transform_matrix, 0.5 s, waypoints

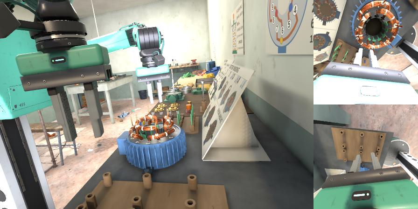R 569 -342 1033, 1 0 -100, -96 -26 -1, 32. L 587 51 987, -2 7 -100, -94 -35 0, 21. Base. Camera 749 -571 1122, -25 94 -23, 97 22 -13
right matrix: 0.264 -0.965 0.009 0.569 -0.965 -0.264 0.002 -0.342 0.001 -0.009 -1.000 1.033; gripper: 0.032
left matrix: 0.353 -0.935 -0.023 0.587 -0.933 -0.353 0.067 0.051 -0.071 -0.002 -0.998 0.987; gripper: 0.021
base: 0.000 0.000 0.000

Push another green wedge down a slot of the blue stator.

right matrix: 0.264 -0.965 0.009 0.568 -0.965 -0.264 0.001 -0.343 0.002 -0.009 -1.000 1.033
left matrix: 0.819 -0.573 0.030 0.608 -0.572 -0.820 -0.022 0.148 0.037 0.001 -0.999 0.956
